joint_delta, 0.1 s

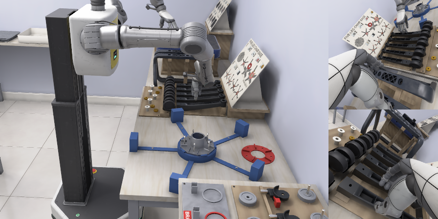R joints 94 27 -123 89 -18 12 106, 538 100 881, 0 0 -100, 0 100 0, 39, tips 14 23 134, 25 78 135, 7 78 135, -11 79 131. L joints 49 131 -70 115 151 -45 -65, 365 580 1094, 0 0 -100, -77 64 0, 104, tips 9 10 133, 25 -112 135, 6 -113 135, -11 -113 131. Torso joints 758. Base. Camera 380 -1512 1620, 0 89 -46, 100 2 4

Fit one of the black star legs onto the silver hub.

R495498499496500498499501t500499500i500500500m500500500r500500500 Lt500500500i500500500m500500500 B500500500
